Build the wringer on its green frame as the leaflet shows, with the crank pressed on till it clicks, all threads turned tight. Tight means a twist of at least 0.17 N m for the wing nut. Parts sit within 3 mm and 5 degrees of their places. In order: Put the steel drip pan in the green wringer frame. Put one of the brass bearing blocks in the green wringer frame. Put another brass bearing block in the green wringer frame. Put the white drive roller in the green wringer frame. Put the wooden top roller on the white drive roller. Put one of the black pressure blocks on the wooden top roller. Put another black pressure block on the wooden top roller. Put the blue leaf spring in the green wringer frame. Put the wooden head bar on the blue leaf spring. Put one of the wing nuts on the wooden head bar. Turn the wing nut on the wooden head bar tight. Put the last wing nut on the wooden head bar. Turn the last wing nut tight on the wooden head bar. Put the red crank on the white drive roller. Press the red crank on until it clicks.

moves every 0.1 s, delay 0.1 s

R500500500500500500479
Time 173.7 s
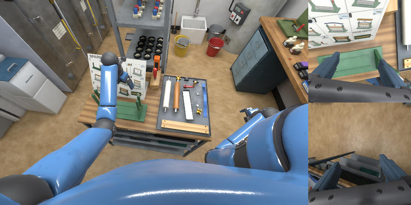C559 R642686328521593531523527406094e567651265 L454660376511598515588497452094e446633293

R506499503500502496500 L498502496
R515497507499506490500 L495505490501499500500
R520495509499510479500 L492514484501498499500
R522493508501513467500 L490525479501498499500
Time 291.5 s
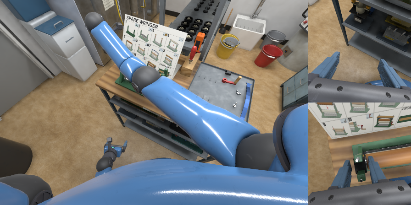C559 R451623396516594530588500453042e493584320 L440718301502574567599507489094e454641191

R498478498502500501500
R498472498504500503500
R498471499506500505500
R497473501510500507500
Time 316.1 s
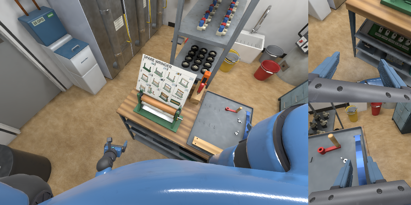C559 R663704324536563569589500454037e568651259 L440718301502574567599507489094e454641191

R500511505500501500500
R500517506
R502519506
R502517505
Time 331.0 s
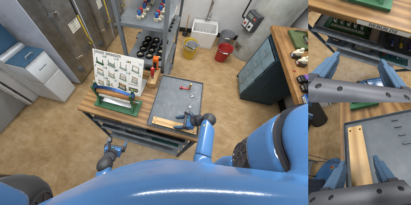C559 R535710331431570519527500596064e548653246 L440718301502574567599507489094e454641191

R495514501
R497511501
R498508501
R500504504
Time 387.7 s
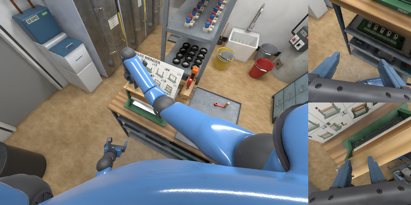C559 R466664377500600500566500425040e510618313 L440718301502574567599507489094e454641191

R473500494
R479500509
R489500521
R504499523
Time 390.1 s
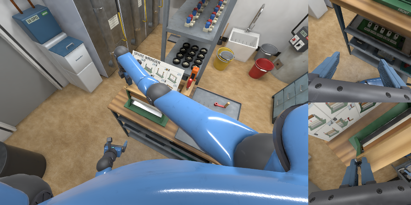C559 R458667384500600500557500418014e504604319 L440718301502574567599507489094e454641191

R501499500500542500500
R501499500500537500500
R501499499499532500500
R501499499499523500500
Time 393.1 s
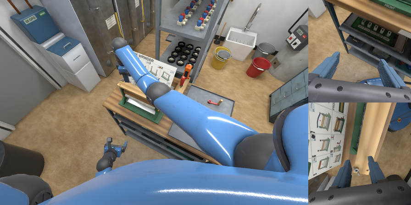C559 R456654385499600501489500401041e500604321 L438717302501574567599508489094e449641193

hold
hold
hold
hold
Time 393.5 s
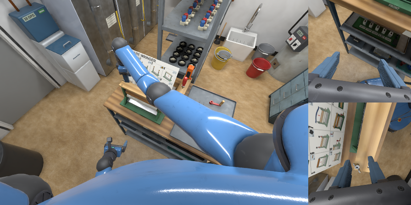C559 R459656384501600500489500401041e506603318 L441718301503574567599507489094e456641190

hold
hold
hold
R506505502
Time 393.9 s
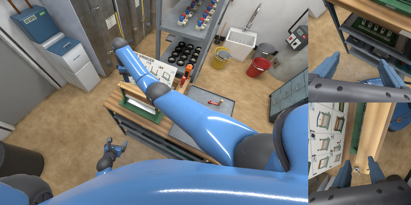C559 R457655384500600500489500401041e502604320 L439717302502574567599508489094e452641192

R520507502500500499500
R534510502500499498500
R543512502499498496500
R549514502499498493500
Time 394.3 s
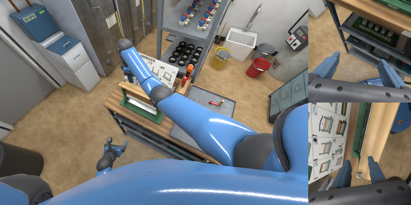C559 R469659385502600500490500400041e511612318 L440718301502574567599507489094e454641191

R550515502498497490500
R550516502498496488500
R550515502498496486500
R550514500498495486500
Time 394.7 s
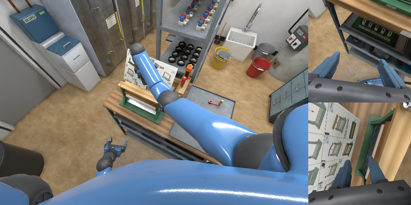C559 R488665386515599498494499400041e516617317 L440718301502574567599507489094e454641191

R552513499498495486500
R553512499499495487500
R552511499499495487500
R552511498499495487500
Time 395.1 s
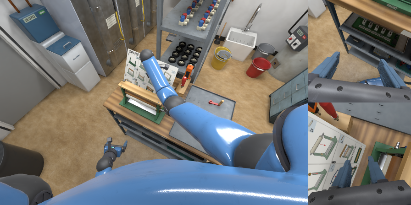C559 R514672386538593498502496400041e525624314 L440718301502574567599507489094e454641191

R550511498500495487500
R550511497500495487500
R551510496501495487500
R552508495502495487500
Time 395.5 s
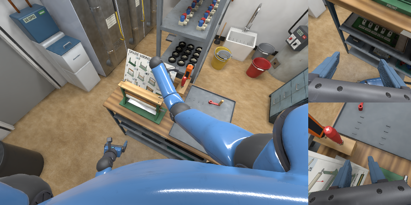C559 R537677385555583501509495401041e532632308 L440718301502574567599507489094e454641191

R552508495502495488500
R551508495503495488500
R550508495504495487500
R550508495504495488500
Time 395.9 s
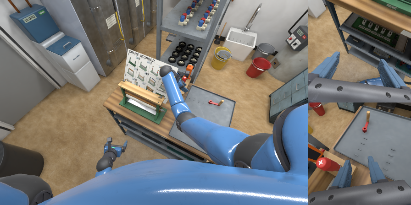C559 R560680383569572508516496401041e540640299 L440718301502574567599507489094e454641191

R550508496503496490500
R550509495503498493500
R549510495503499496500
R548512495502499498500
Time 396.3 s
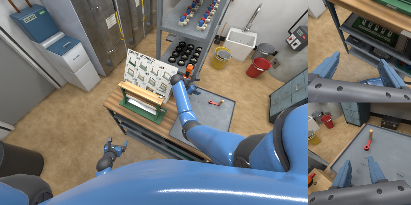C559 R580684381577562515520498402041e545643294 L440718301502574567599507489094e454641191

R546515495
R542520496
R536523497501500500500
R525523499
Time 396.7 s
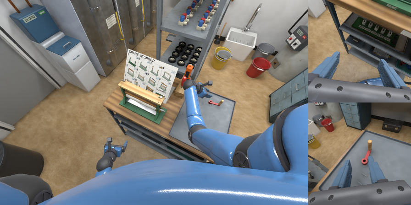C559 R602692379578561516521499402041e553645291 L440718301502574567599507489094e454641191

R515520500
R506511501
hold
hold
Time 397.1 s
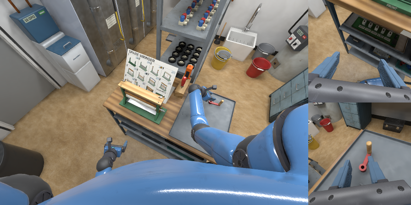C559 R608699379578560517521500402041e555644292 L440718301502574567599507489094e454641191

hold
hold
hold
R501500500
hold
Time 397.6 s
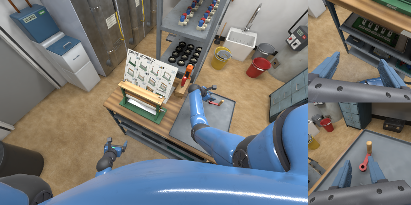C559 R608699379578560517521500402041e555644292 L440718301502574567599507489094e454641191

R501500500
hold
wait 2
R502507499
R504516499
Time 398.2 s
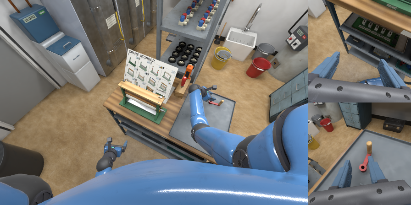C559 R609699379578560517521500402041e555644292 L440718301502574567599507489094e454641191

R507522501500500499500
R508525502
R508525502
R507522502
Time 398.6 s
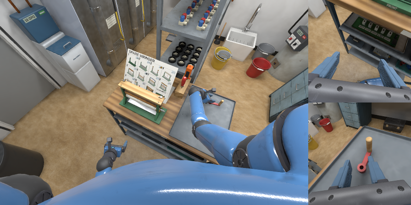C559 R612710379579560517521500402041e557641299 L440718301502574567599507489094e454641191

R506517501
R504511500
R502505500
R500501500
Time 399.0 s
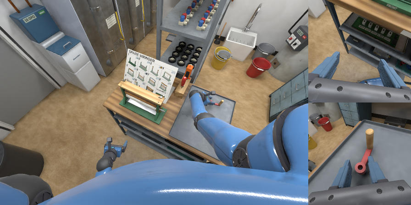C559 R614716380578560517521500402041e558637304 L440718301502574567599507489094e454641191

hold
hold
R500500500500500500460 L500500500500500500460
L500500500500500500460
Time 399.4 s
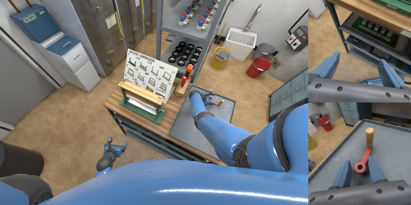C559 R614716380578560517521500402041e558637304 L440718301502574567599507489094e454641191

L500500500500500500460
hold
hold
L500499500500500500460
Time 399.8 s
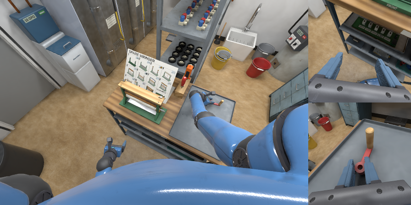C559 R614717380578560517521500402025e558637304 L440718301502574567599507489073e454641191

L500499500500500500466
hold
hold
hold
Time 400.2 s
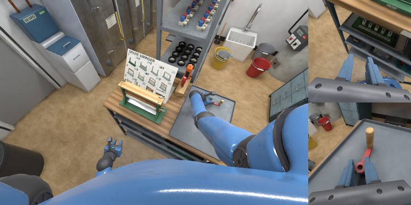C559 R614717380578560517521500402025e558637304 L440718301502574567599507489032e454641191

R500498500 L500500501
R500488500 L499497509
R500476500 L497492518
R497464498 L496488529501502499500
R491457494499500500500 L496486538502505499500
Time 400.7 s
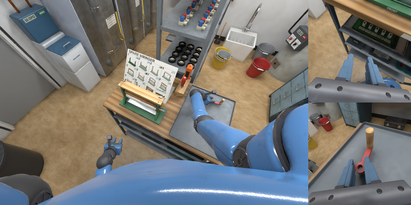C559 R614709380578560517521500402025e557642296 L439716307502574567599507488032e453644196

R473464485498500502500 L496484543502508498500
R456475477498501505500 L496482545503509498500
R447485472499503512500 L496482546503509497500
R443492471500504519500 L496482546503510497500
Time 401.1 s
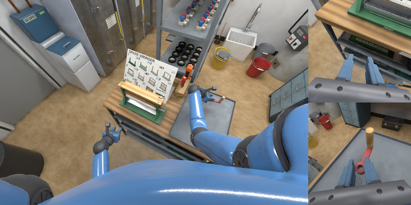C559 R603696374575564516521499402025e553647286 L437709324511571569598506479032e452648208

R442497470502505524500 L496481545503510497500
R441499470504506527500 L497481545502510497500
R441500470506507528500 L497482545502509497500
R441501471508508528500 L497484545503509497500
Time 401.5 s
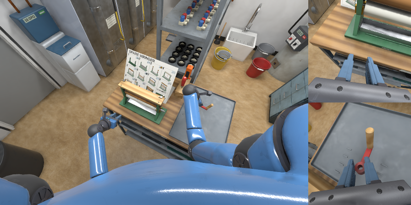C559 R577694360550585514513509401025e550651273 L436701344525568569593502464032e447653228

R440503471510508527500 L499490543502508498500
R440503471513507526500 L502497540501506498500
R442503471516507525500 L505504531501503499500
R444504471517506526500 L507508520
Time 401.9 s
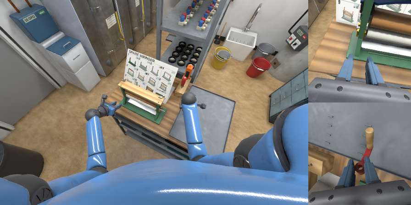C559 R548694346511595528493529405025e551653248 L436697366536564567588500453032e439651251

R446504471518505526500 L505506509
R447503471519505526500
R447504471518505525500
R451506476515504523500
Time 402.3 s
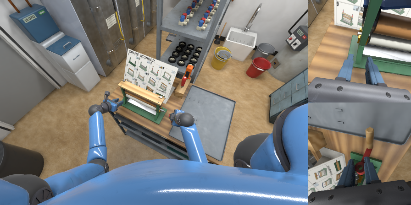C559 R527696335483585550474545415025e557649228 L437699370536564567588500453032e439651254

R476509499509501516500
R504509522505500508500
R515506527502501503500
R513503519
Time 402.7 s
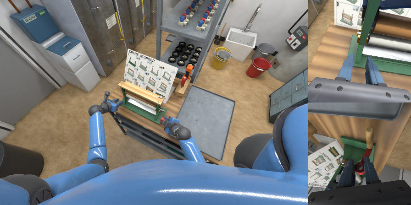C559 R518699335466569563459550424025e559647223 L437699370536564568588500453032e439651254

R507501509
hold
R501499499
hold
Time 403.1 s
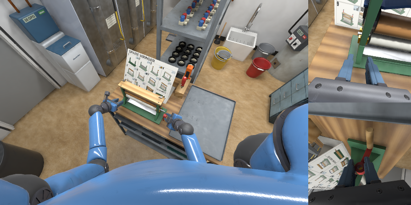C559 R520699339466570563459550424025e557648224 L437699370536564568588500453032e439651254

L500500501
R502500505 L502504505
R505499510 L505508509
R506498511 L508511513
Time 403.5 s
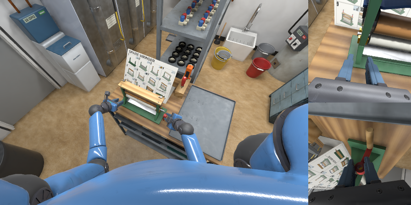C559 R521699340466570564459550424025e557648225 L438700370536564568588500453032e439651255

R505499509 L509513515
R504499507500501500500 L509513514500501500500
R503499505 L508511511
R500500503 L506508509
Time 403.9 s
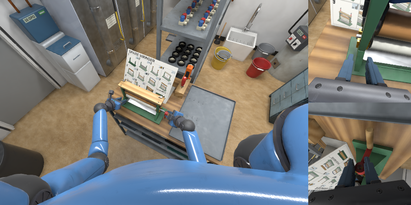C559 R523699344467570564459550424025e554649228 L442706377537564567588500452032e438649263

R498500501 L504505506
R497499501 L501503503
R496499502
R495499502 L500499500
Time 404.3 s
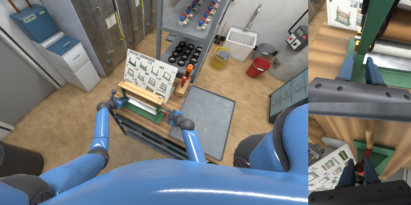C559 R523699345467570564459550424025e555650229 L443709379537564567588500452032e438648265

R496499502
hold
hold
hold
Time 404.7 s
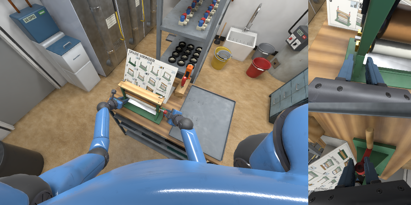C559 R521699346467570564459550424025e555650230 L443708380537564567588500452032e438648265

R495499502 L500500500500500500468
R491499505
R490499505
R492499504
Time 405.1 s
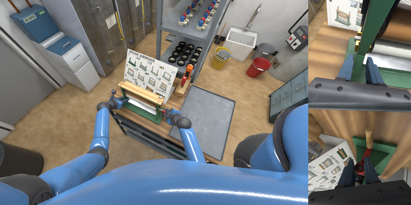C559 R518699347467570564459550424025e555650232 L443709380537564567588500452032e438648265

R492499503
R492499504
R489499506
R487499507
